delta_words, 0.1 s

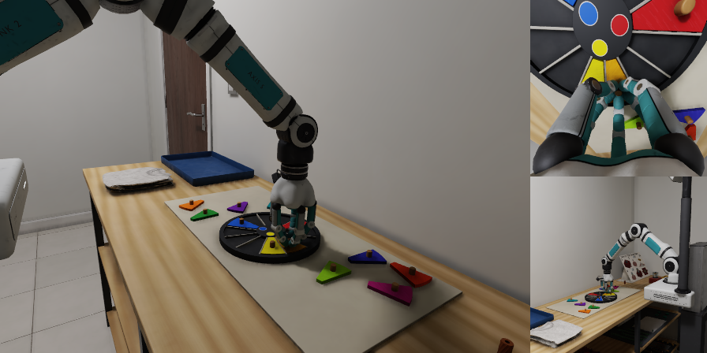R 67 346 679, -1 100 0, 83 1 -56, 11, tips 0 -14 147, 13 -4 148, 8 11 147, -7 10 148, -12 -4 148. Base. Camera 386, 1 28 96, 100 -3 0

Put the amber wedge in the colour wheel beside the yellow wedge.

R down 1 open 5t500497500i503499500m502503500r498502500l497499500 B500500500
